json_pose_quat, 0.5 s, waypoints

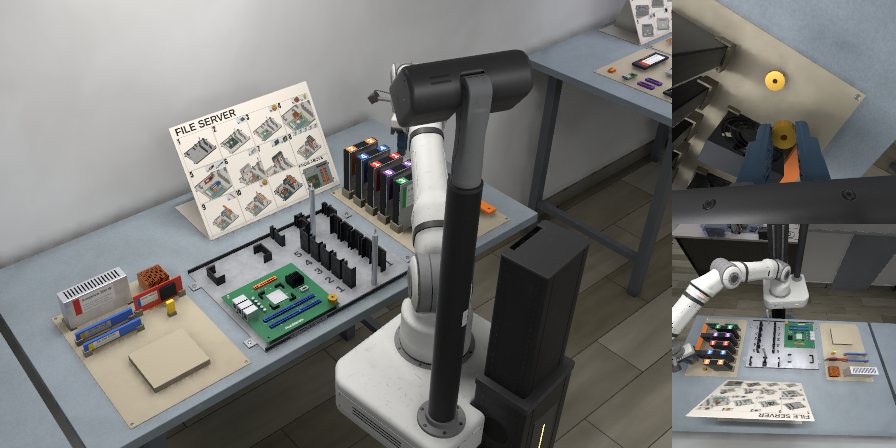R 582 -501 91, 0 0 -100, 48 -88 0, 19. Base. Camera -610 945 1208, 57 -57 -59, -71 -70 -1
{"arm": {"position": [0.582, -0.501, 0.091], "rotation": [0.001, 0.969, 0.246, 0.001], "gripper": 0.019}, "base": [0.000, 0.000, 0.000]}

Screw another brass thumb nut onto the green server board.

{"arm": {"position": [0.573, -0.416, 0.176], "rotation": [0.001, 0.913, 0.409, 0.000], "gripper": 0.000}}
